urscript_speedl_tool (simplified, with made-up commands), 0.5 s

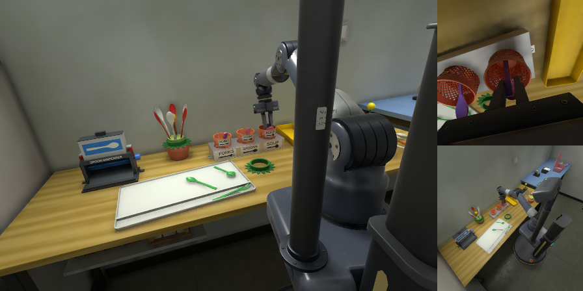R 208 367 1029, 6 96 -27, 97 1 25, 18. Base. Camera 468, -4 39 92, 100 9 0

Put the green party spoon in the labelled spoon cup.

speedl(in_tool([-0.036, -0.026, -0.080, 0.00, 0.24, -0.05]), a=5)
rq_move(213)
set_base([0.000, 0.000, 0.000])
